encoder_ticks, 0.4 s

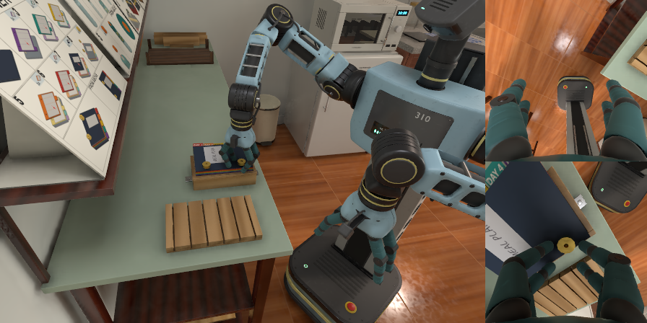R joints -32 128 23 113 -65 65 102, 433 -301 888, 0 0 -100, -41 91 0, 35, tips 19 -25 131, 19 26 132, -19 24 131, -19 -25 131. L joints 99 30 -82 87 -83 103 -32, 500 114 982, 0 0 -100, 0 -100 0, 112, tips 19 66 131, 19 -66 131, -19 -66 131, -19 66 131. Torso joints 603. Base. Camera 900 213 1449, -53 -57 -62, -76 65 6
1680,3502,2311,3338,1307,2787,3207,35,19,-25,131,19,26,132,-19,24,131,-19,-25,131,3170,2393,1119,3038,1102,3219,1684,112,19,66,131,19,-66,131,-19,-66,131,-19,66,131,603,0,0,2048

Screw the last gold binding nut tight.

1650,3434,2382,3385,1246,2845,2574,35,19,-25,131,19,26,131,-19,25,131,-19,-24,130,3170,2393,1119,3038,1102,3219,1684,112,19,66,131,19,-66,131,-19,-66,131,-19,66,131,603,0,0,2048
